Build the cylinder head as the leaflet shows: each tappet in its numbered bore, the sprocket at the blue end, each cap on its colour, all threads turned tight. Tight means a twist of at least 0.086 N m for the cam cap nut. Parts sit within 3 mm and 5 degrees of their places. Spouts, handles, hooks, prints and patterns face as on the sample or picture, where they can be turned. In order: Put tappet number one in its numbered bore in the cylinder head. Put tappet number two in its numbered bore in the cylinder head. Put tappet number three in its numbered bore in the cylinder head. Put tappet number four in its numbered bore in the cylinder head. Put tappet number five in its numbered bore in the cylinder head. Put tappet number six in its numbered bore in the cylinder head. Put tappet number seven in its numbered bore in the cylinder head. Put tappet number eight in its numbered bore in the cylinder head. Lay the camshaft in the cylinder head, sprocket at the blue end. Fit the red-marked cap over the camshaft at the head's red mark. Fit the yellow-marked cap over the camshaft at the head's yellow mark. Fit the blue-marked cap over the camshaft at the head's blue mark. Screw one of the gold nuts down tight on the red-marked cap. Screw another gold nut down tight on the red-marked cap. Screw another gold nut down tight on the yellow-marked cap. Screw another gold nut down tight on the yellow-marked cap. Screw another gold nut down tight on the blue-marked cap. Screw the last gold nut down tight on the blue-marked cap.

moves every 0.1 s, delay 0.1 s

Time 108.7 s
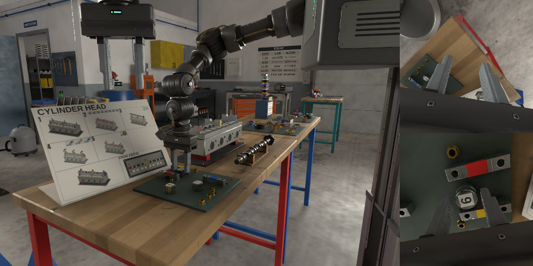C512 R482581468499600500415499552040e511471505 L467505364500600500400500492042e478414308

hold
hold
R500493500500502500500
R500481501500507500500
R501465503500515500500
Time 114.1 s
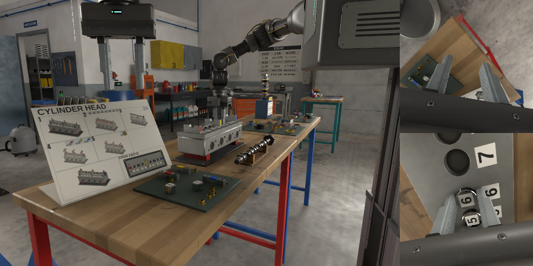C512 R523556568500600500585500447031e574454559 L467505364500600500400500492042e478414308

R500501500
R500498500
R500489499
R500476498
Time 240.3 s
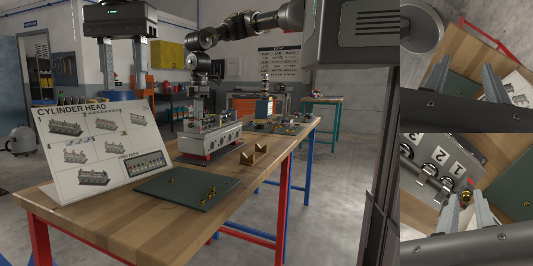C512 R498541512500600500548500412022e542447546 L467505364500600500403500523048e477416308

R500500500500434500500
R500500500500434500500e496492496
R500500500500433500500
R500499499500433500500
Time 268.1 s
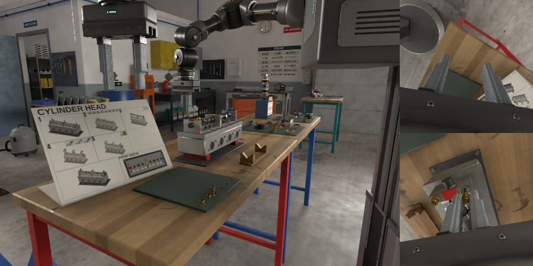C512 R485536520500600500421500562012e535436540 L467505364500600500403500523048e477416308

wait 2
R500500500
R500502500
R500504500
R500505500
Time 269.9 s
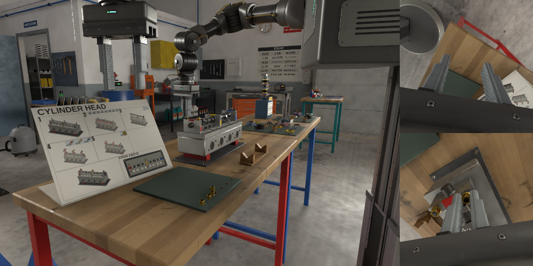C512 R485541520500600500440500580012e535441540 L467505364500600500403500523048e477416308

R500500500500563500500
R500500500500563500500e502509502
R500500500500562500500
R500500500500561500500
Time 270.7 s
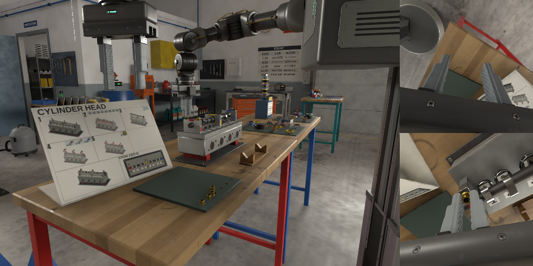C512 R485541520500600500583500555012e537448542 L467505364500600500403500523048e477416308

R500501499499562500500e500499500 Le500502500
R500501499499561500500
R499501499499562500500e500500500
R499501499500562500500e499501500
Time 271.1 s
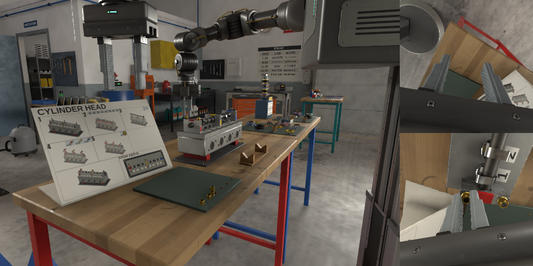C512 R485541520500600500597500477012e537447542 L467505364500600500403500523048e477416308

R499501499500562500500
R499501499500562500500e500501500
R499501499500562500500e499499500
R498501499500562500500e500499500 Le499500500
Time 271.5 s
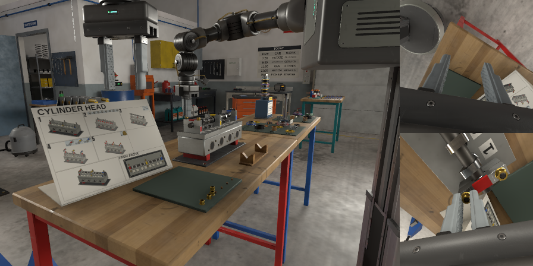C512 R486541520500600500550500413012e537448542 L467505364500600500403500523048e477416307

R498501499500563500500e500499500 Le499502500
R498501500500559501500 Le501497501
R498501500500540501500
hold
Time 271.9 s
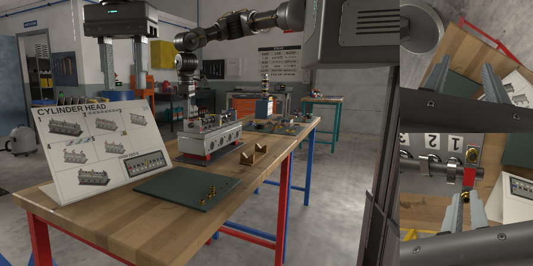C512 R486541520501600500472500404012e536448541 L467505364500600500403500523048e477416307

hold
hold
R499500500500500500500
hold
hold
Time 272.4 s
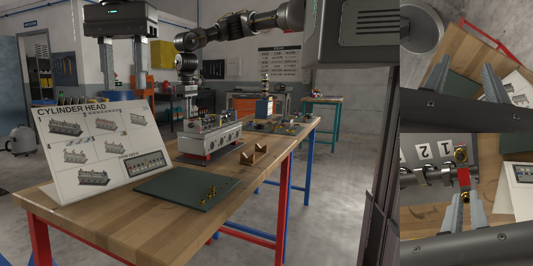C512 R486541520500600500457500410012e537449542 L467505364500600500403500523048e477415308

hold
R500500500500500500500
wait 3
R500500500500500500510
hold
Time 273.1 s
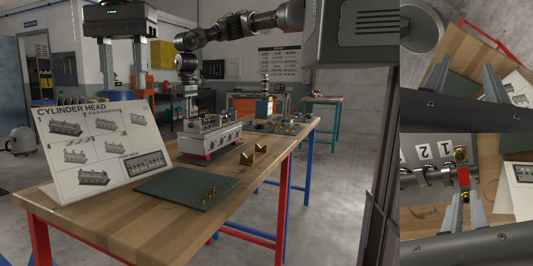C512 R486541520501600500456500410012e537448542 L467505364500600500403500523048e477415308

hold
hold
hold
R500500500500484501500
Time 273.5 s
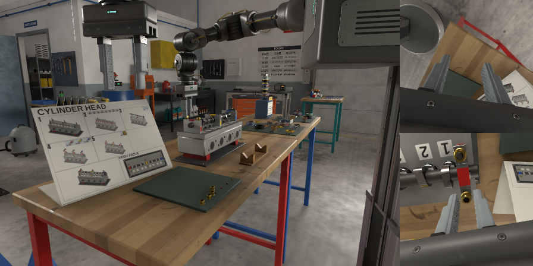C512 R486541520501600500456500410022e537449542 L467505364500600500403500523048e477415308

R499500500500460501500
R499500500500442500500
R499500500500435500500e496489496
R499500500500435500500
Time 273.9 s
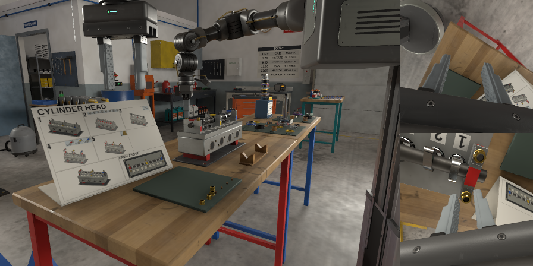C512 R485541520500600500508500400022e536447542 L467505364500600500403500523048e477415308

R500500500500434500500
R501499500500434500500e497488497
R501500500500434500500
R500499500500433500500
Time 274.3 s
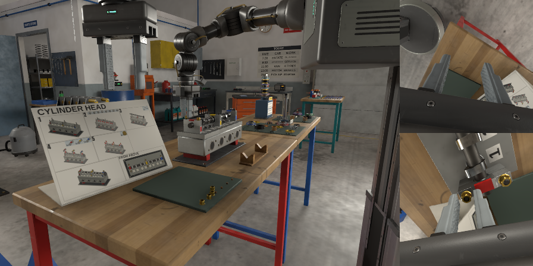C512 R485541520500600500581500442022e535443540 L467505364500600500403500523048e477416308

R500501500500434500500
R499499500500433500500
R501500500500434500500e500495499
R501500500500434501500e502500501
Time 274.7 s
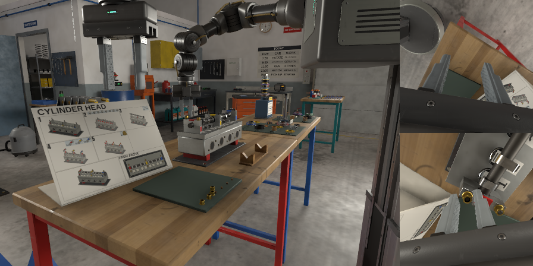C512 R485541520501600500597500525022e534439539 L467505364500600500403500523048e477415308

R501500500500434501500
R500499500500434500500e500503501
R500499500500434500500
R500500500500434500500e501502501
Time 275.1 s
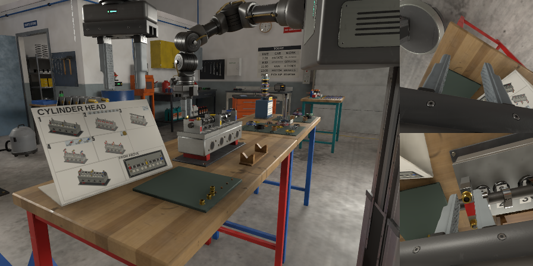C512 R485541520500600500543500590022e534439539 L467505364500600500403500523048e477416308

R500501500500433500500
R500500500500434500500e501502501
R500499500500433500500
R501500500500434500500e501504502
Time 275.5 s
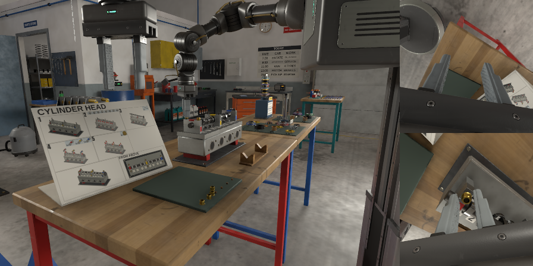C512 R485541520500600500459500591022e534439539 L467505364500600500403500523048e477416308

R500500500500433501500
R500500500500434500500e501501501
R500500500500434500500
R500500500500449500500
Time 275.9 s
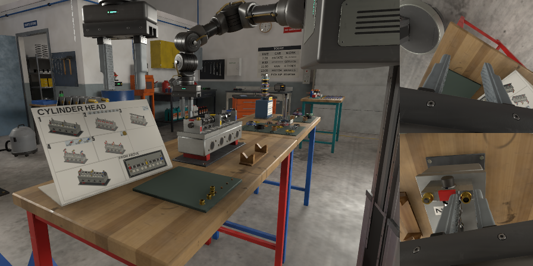C512 R485541520500600500404500527022e534439539 L467505364500600500403500523048e477415308

R500499500500472500500
hold
hold
hold
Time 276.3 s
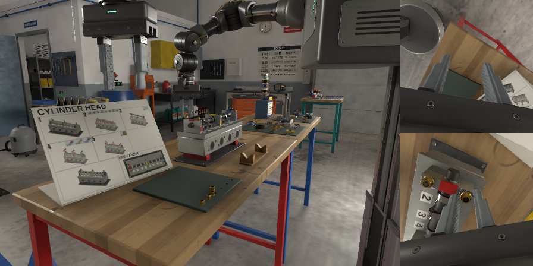C512 R485541520500600500400500492022e534438538 L467505364500600500403500523048e477416308

R500500500500500500478
hold
hold
hold
hold
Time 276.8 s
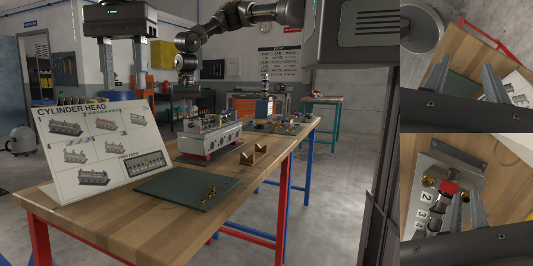C512 R485541520500600500400500492012e534438538 L467505364500600500403500523048e477416308

hold
R499500500500506500500
R499500500500527500500
R499500500500550500500
R499500500500564501500
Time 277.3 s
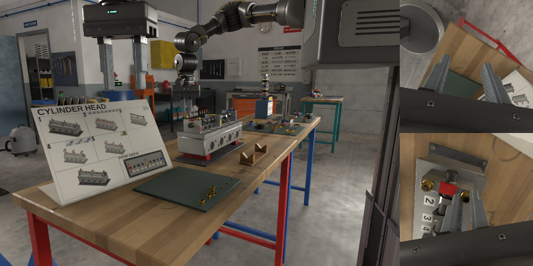C512 R485541520501600500401501512012e534439539 L467505364500600500403500523048e477416308

R499500500500568501500
R499500500500568501500
R499500500500567500500
R499500500500567500500
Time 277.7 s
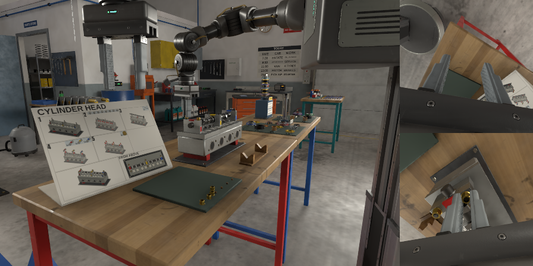C512 R485541520500600500446500584012e535444540 L467505364500600500403500523048e477416308

R499500500500567500500
R499500500500567501500e503508503 Le500499500
R499500500500567501500e501500501 Le500499501
R499500500500567500500
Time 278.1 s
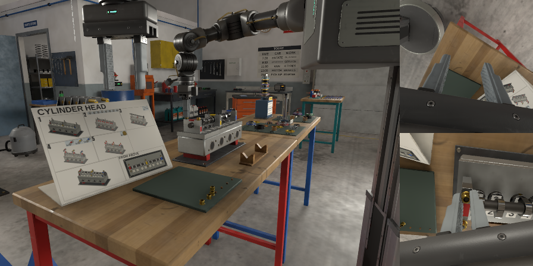C512 R485541520500600500531500595012e536448542 L467505364500600500403500523048e477415308

R499500500500567500500e500500500
R499500500500567500500e500499500
R499500500500568500500
R499500500500567500500e500500500
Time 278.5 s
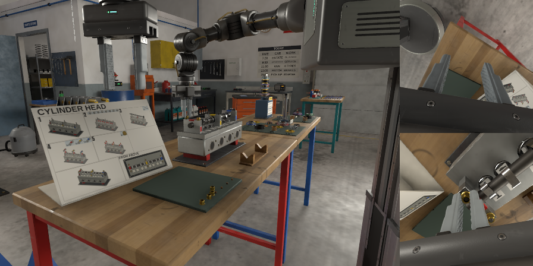C512 R485541520500600500593500536012e537448542 L467505364500600500403500523048e477416308

R499500500500567500500
R499500500500567500500e499497500
R499500500500567500500e499498500
R499500500500567500500e499496500
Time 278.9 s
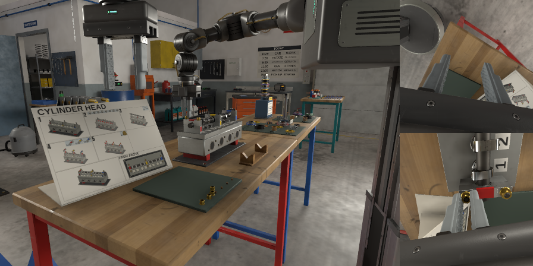C512 R485541520500600500587500450012e537449542 L467505364500600500403500523048e477415308

R499500500500567500500e499498500
R499500500500568500500
R499500500500567500500e500500500
R499500500500567500500e500500499
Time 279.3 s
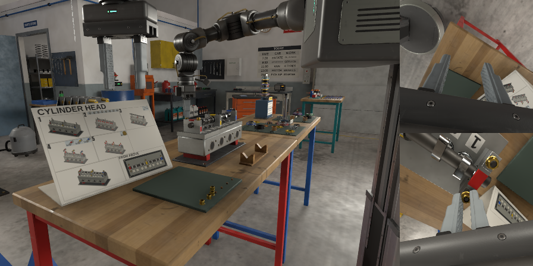C512 R485541520500600500517500401012e536448542 L467505364500600500403500523048e477415308

R499500500500561500500
R499500500500540500500
hold
hold
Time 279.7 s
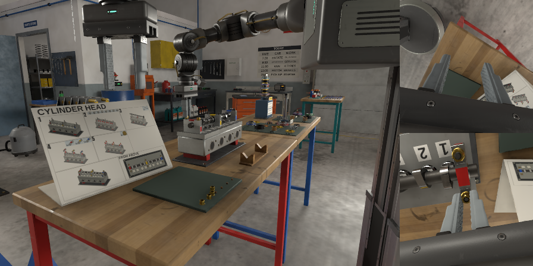C512 R485541520500600500451500413012e537449542 L467505364500600500403500523048e477415308

hold
R499500500500500500510
hold
hold
hold
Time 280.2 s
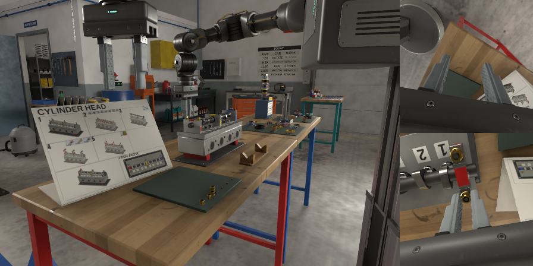C512 R485541520500600500450500413021e537449542 L467505364500600500403500523048e477415308

R501500500500494500500
R501500500500473500500
R501500500500451500500e498490499
R500500499500438500500
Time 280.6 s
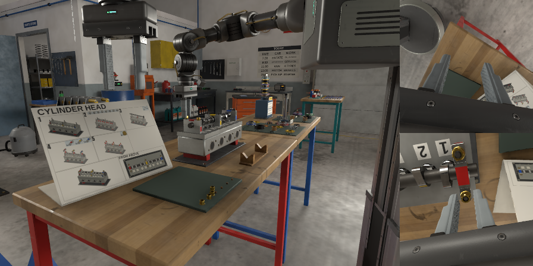C512 R485541520500600500461500408022e536449542 L467505364500600500403500523048e477415308

R500500500500435500500
R500500499500433500500
R500499500500433500500e498488498
R501499500500434500500
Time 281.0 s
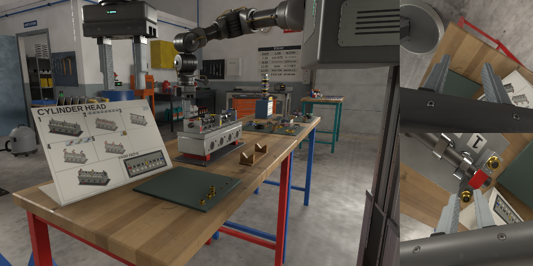C512 R485541520500600500542500409022e536445541 L467505364500600500403500523048e477415308

R501500500500434500500
R500500500500434500500e497487496
R500500500500434500500
R500499500500434500500e499495499
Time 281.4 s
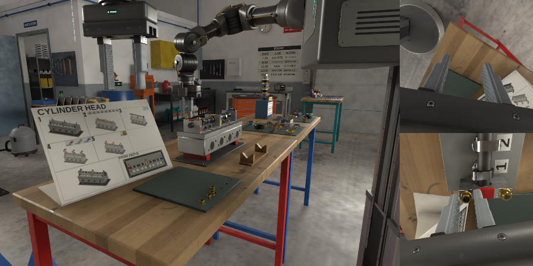C512 R485541520500600500597500474022e534441539 L467505364500600500403500523048e477415308

R500500500500434500500
R500500501500434500500e501501501
R500500501500434500500
R501499500500433500500e502503502
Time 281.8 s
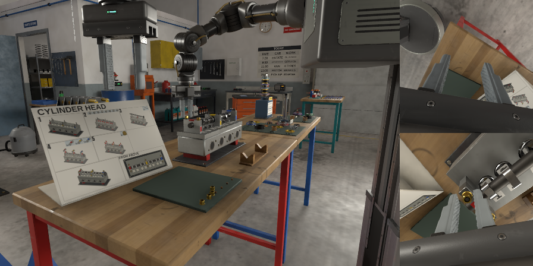C512 R485541520500600500582500557022e534439539 L467505364500600500403500523048e477415308

R500499500500434500500
R501501499500433500500e501504502
R500500500500433501500
R500500500500434500500e501501501
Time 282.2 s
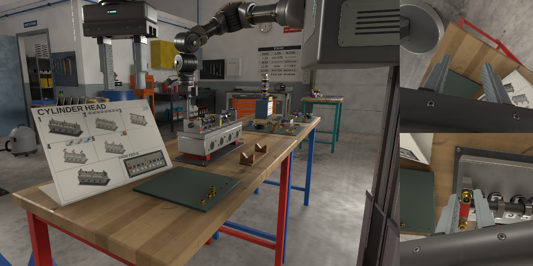C512 R485541520500600500508500600022e534440539 L467505364500600500403500523048e477415308

R500500500500435500500
R500500500500434500500e501502501
R500499500500433500500
R501500500500434500500e501502501
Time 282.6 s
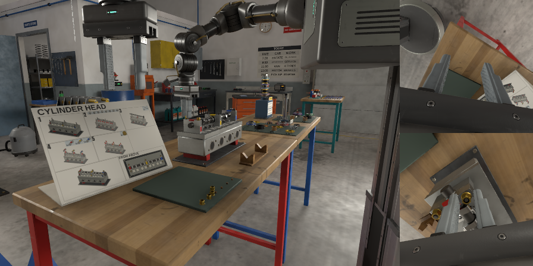C512 R485541520500600500429500570022e534439539 L467505364500600500403500523048e477415308

R500499500500439500500
R500500500500460500500
hold
hold
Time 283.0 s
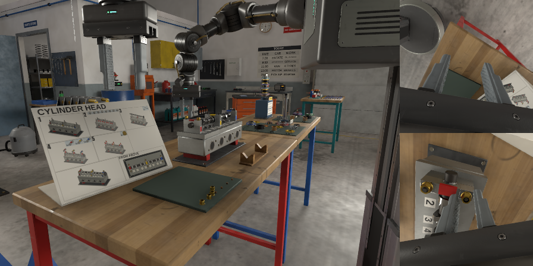C512 R485541520500600500400500502022e534439539 L467505364500600500403500523048e477415308

R500500500
R500500500500500500478
hold
hold
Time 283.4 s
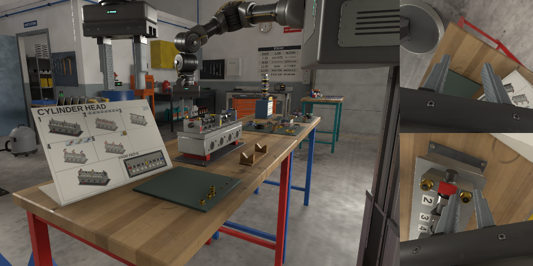C512 R485541520500600500400500499018e534439539 L467505364500600500403500523048e477415308

hold
R499500500500501500500
R499500500500516500500
R499500500500539500500
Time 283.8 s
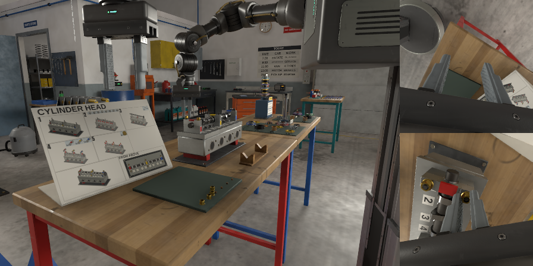C512 R485541520500600500400500501012e534439539 L467505364500600500403500523048e477415308

R500500500500557500500
R500500500500565500500
R500500500500566500500
R499500500500566500500
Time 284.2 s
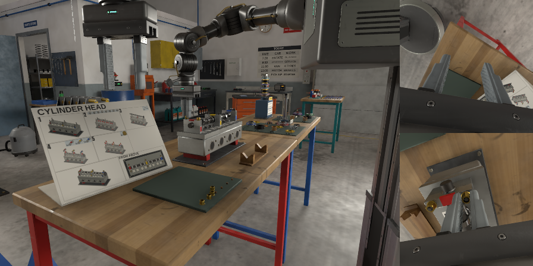C512 R485541520500600500426500567012e535442540 L467505364500600500403500523048e477415308

R499500500500566500500
R499500500500567501500
R499500500500567501500e504509503
R499500500500566500500e501501500
